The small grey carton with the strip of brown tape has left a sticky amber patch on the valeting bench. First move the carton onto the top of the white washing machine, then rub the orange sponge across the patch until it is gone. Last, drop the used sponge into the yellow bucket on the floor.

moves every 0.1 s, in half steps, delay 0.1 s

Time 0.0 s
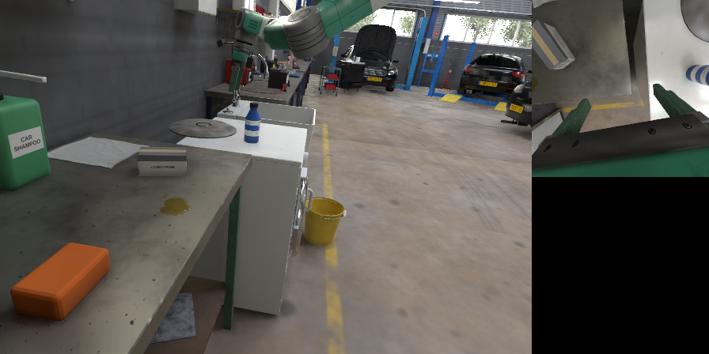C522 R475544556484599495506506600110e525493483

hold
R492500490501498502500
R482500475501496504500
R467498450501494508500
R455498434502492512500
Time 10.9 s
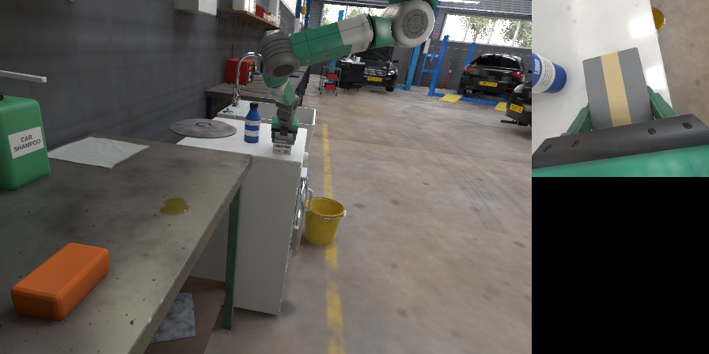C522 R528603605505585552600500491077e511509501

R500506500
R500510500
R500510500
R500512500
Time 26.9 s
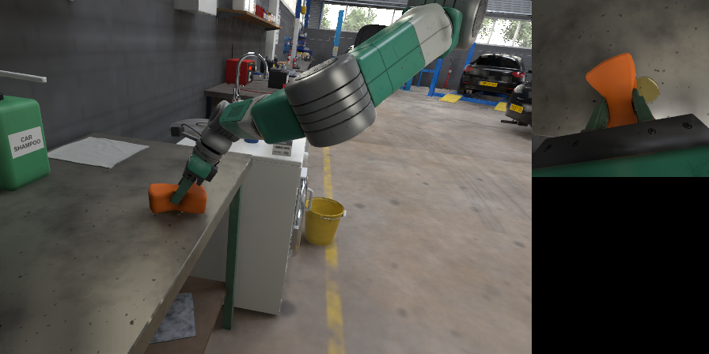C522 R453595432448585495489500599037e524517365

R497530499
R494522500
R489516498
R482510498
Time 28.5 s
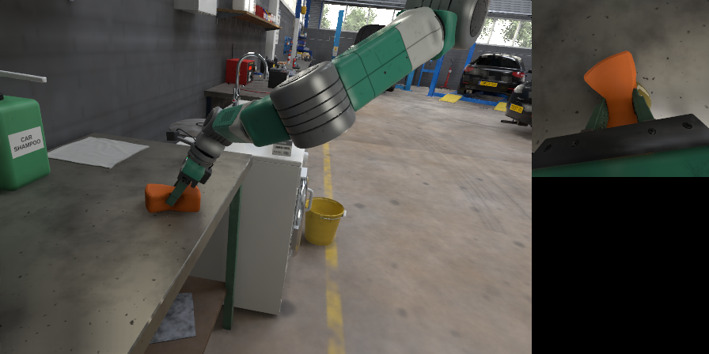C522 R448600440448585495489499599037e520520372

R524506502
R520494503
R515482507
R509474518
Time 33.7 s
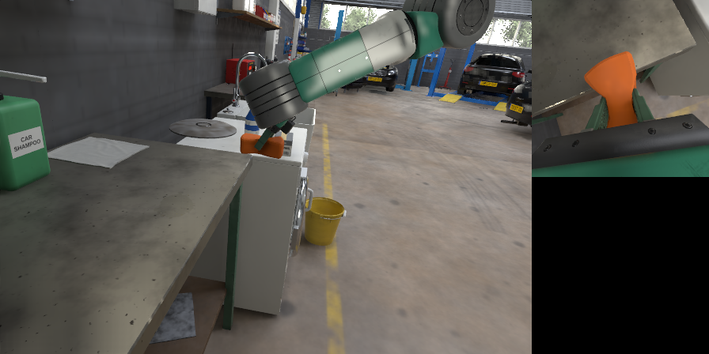C522 R504575496454587516534501594037e506522402

R592482571499524498500
R592482571499526498500
R594482570499526498500
R591482569499524498500e509514588
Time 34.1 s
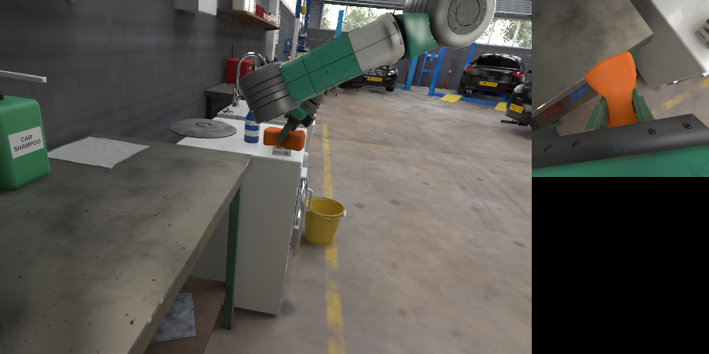C522 R522572510458588523550501587037e505524418

R592482571499524496500
R592482571499524496500
R591482569499524498500
R590482567501524497500
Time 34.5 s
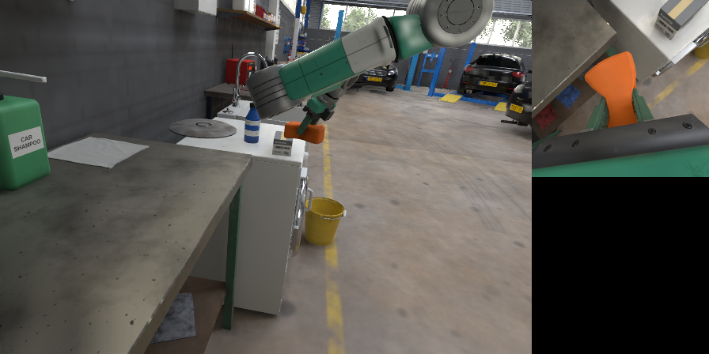C522 R539568523464589528563501578037e507526437

R588482566499524498500
R576484557499522498500
R559488546500516500500
R534494524502510499500
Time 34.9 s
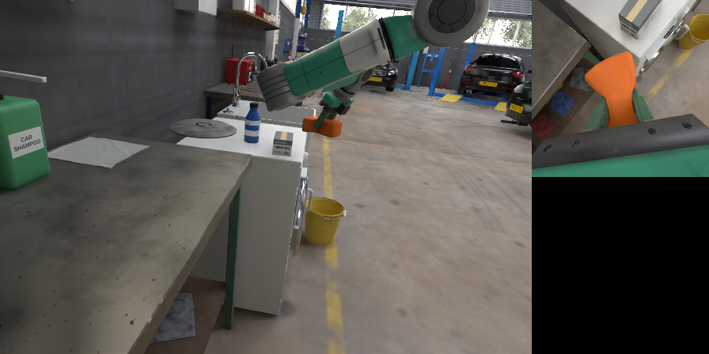C522 R555565535469589533574501568037e512525454

R514498510
hold
hold
hold
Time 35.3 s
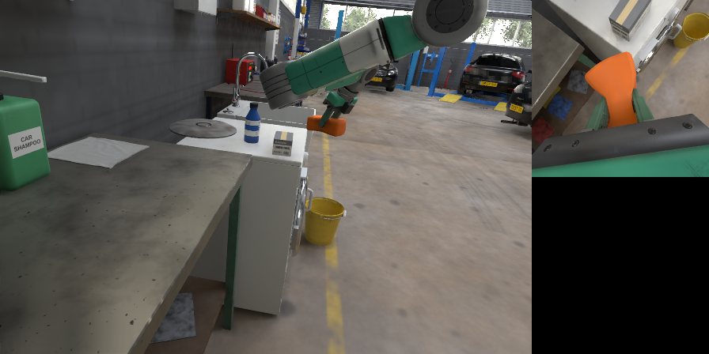C522 R558564537470589534575500566037e513524458

hold
hold
B500498500
B500494499
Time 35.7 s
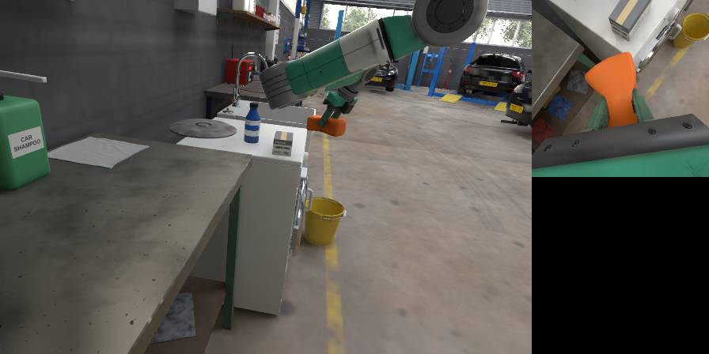C522 R558565537470589534575500566037e513524458

B500489498
B500484497
B500480496
B500475496
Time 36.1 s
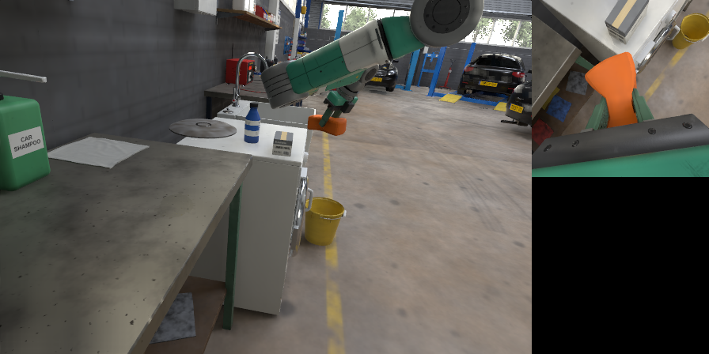C522 R559565542470589534576500565037e514524462

B500471495
B500467494
B501463493
B501459493
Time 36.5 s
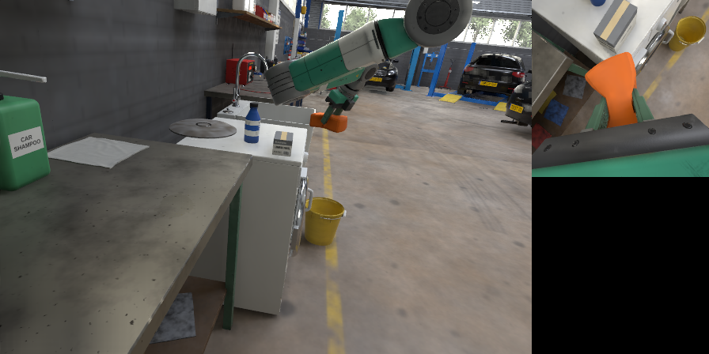C522 R563565555471589535577500564037e517524475

B501455492
B502451492
B502447491
B502443490
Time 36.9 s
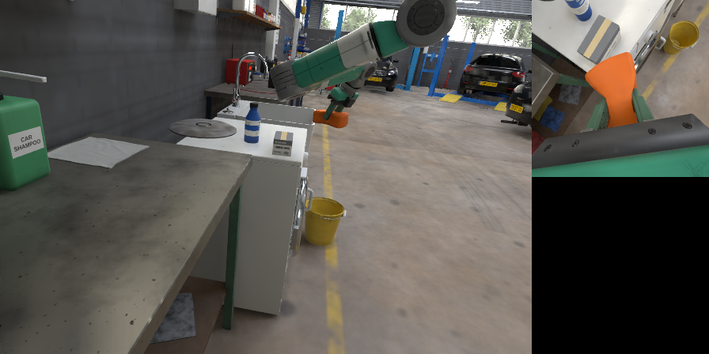C522 R568565574471589536578500562037e520524494

B503440489
B504438489
B504435489
B505432488
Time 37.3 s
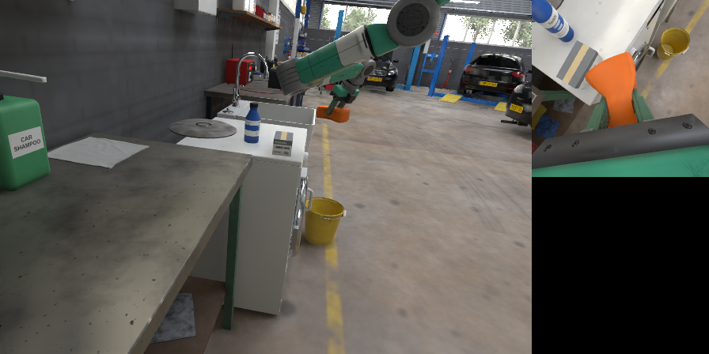C522 R577565603473589537580500559037e526524527

B506430488
B507428488
B507427487
B508425487
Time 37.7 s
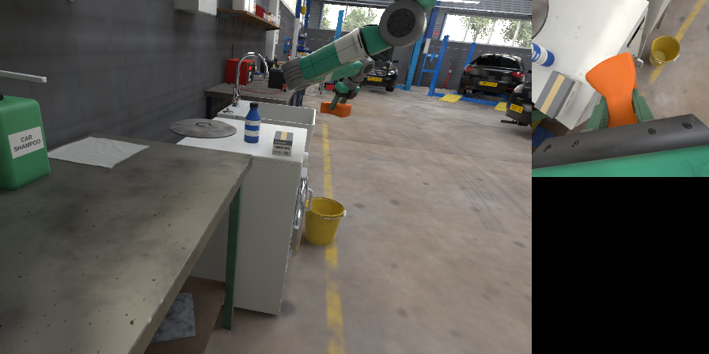C522 R584565629474589537582500557037e531524551

B509423486
B511421486
B511421486
B511422487
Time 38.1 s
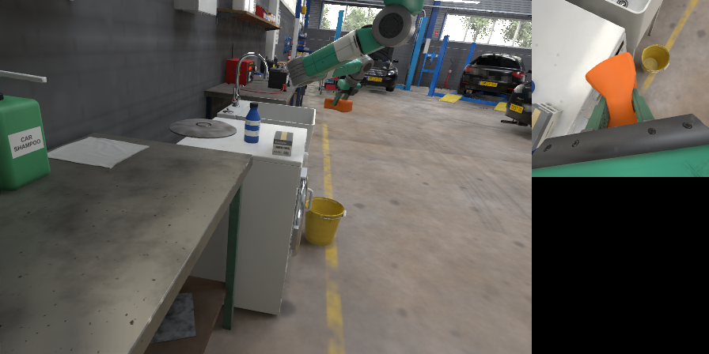C522 R594564661475589538584500554037e537524585

B512422487
B514421486
B514421486
B515423486
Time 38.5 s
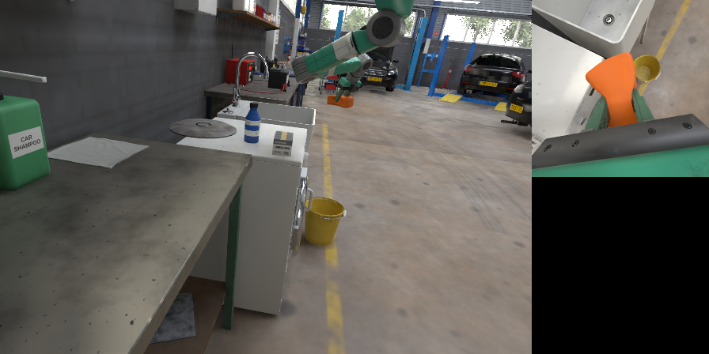C522 R603564694477589539586500550037e544524620

B516424487
B516426487
B515427487
B516428487
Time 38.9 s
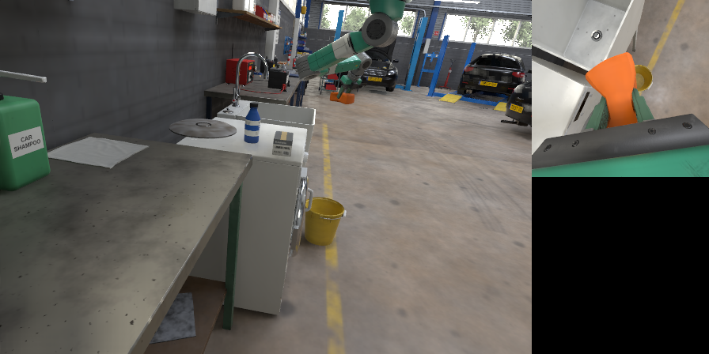C522 R612565725478589540588500547037e550524654

B517429487
B517433488
R502500499 B517436488
B517439489
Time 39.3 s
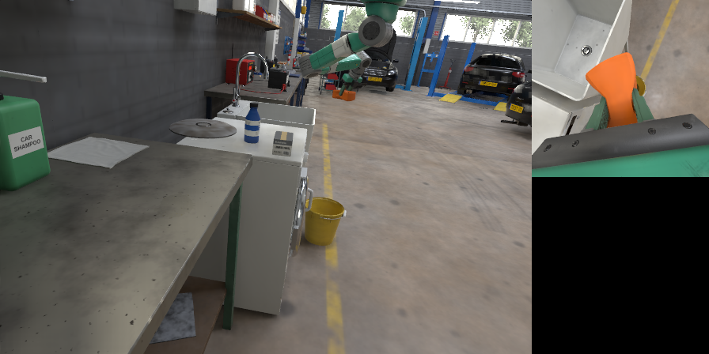C522 R621564754480589541590500544037e557524686

B516441490
B516444490
B516447490
B515451491
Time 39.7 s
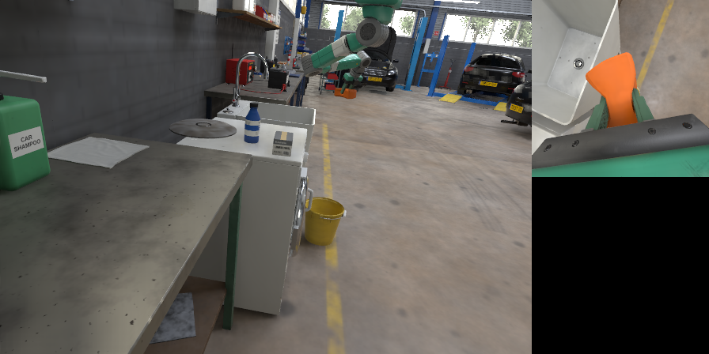C522 R628564779481589542591500541037e562524713

B514454492
B513459492
B512463493
B511467494
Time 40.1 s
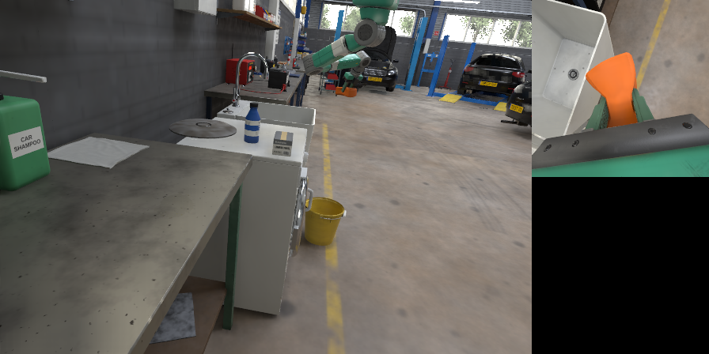C522 R634564797482589542592500539037e567524734

B510470495
B508474495
B507479496
B506484497
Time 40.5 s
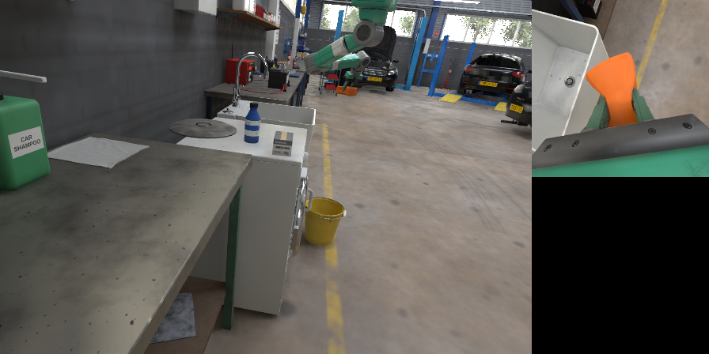C522 R638564810483589542593500537037e570524750

B505487498
B503491498
hold
hold
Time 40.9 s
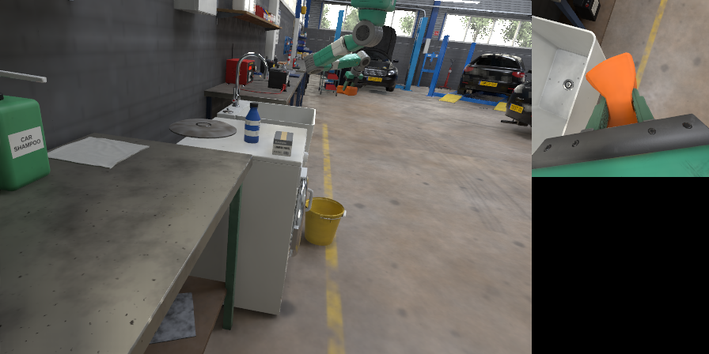C522 R639564815483589542593500537037e571524755

hold
hold
hold
R498520494500498500500
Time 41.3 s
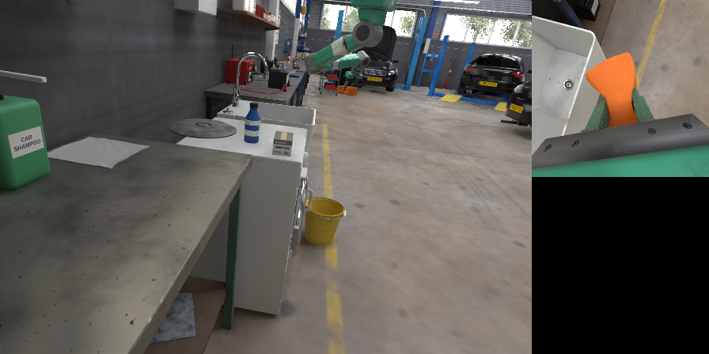C522 R639564814483589542593500537037e571524754

R494542487500496500500
R490570475500492500500
R485588469501490502500
R485606463501488502500
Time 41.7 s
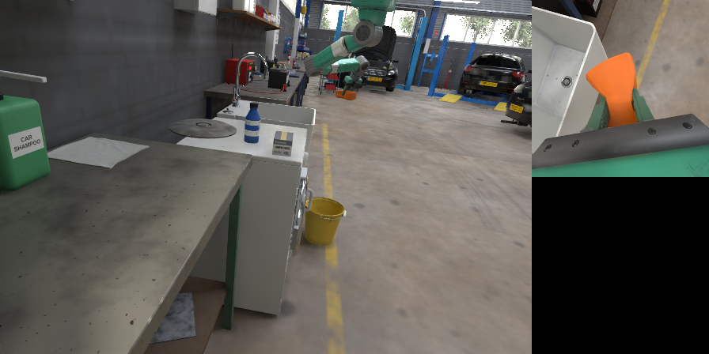C522 R638574811482589542592500540037e570527751

R484612461500488500500
R485616460502488499500
R483616460502488499500
R483618460500488500500
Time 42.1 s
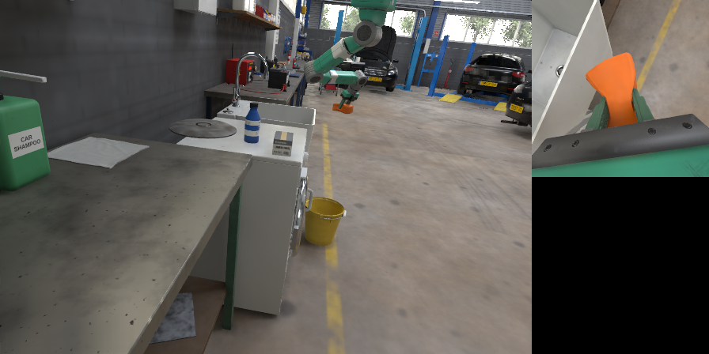C522 R634598803478589541588500548037e570537741

R483616460500488500500
R484616459500488500500
R484616459501488502500
R484616459501488502500
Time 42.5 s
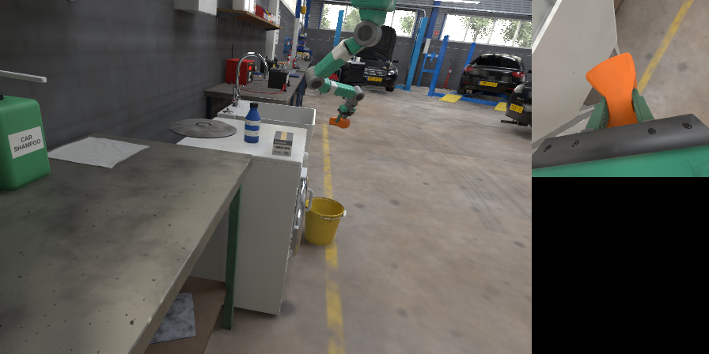C522 R632618796475588539584500554037e572542736

R484616459500488500500
R483616460502488499500
R484614461502488499500
R485614460500488500500
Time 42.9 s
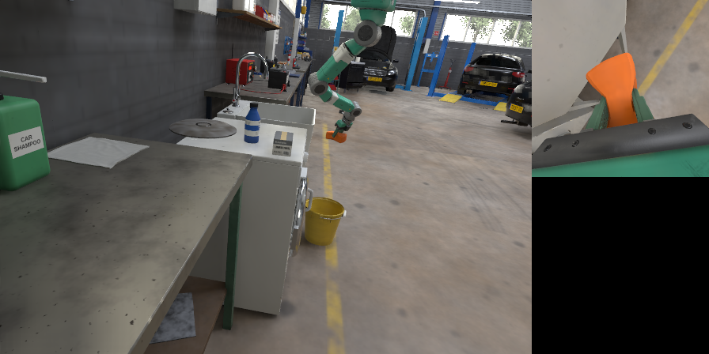C522 R628641789471588538579500561037e577549730

R484614459500488500500
R484616459500488500500
R484614459500488500500
R485616460500488500500
